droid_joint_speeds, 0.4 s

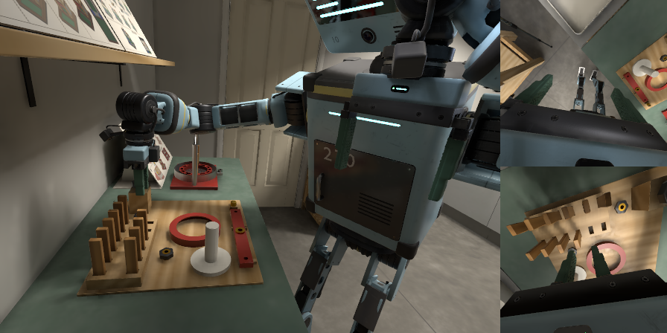R joints 82 53 -55 92 -105 105 68, 510 -373 185, 0 -1 -100, -59 -80 0, 30. L joints 116 36 -67 108 108 -114 78, 402 159 384, 0 0 -100, 0 -100 0, 110. Torso joints 479. Base. Camera 760 266 494, -67 -66 -34, -72 69 8

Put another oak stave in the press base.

[-0.05, -0.10, -0.07, -0.08, -0.09, -0.10, -0.07, 0.73, 0.00, 0.01, 0.00, 0.00, 0.00, 0.00, -0.01, 0.00, 0.000, 0.000, 0.000, 0.000]
